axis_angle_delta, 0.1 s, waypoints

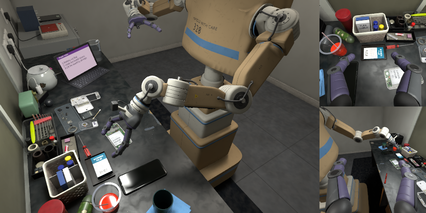R 319 -173 301, 15 96 -22, 98 -17 -7, 126, tips 0 -74 146, 0 74 147. L 648 208 113, 73 0 -69, 0 -100 0, 90, tips 0 54 146, 0 -53 147. Camera 713 647 615, -39 -66 -64, -86 50 0

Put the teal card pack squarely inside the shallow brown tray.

right position: 0.1 0.1 0.0; rotation: -0.52 0.83 -0.21 0.1
left position: 0.0 0.0 0.0; rotation: -0.74 -0.06 0.67 0.5; gripper: 9.0; thumb: 0.0 0.0 0.0; index: 0.0 0.0 0.0
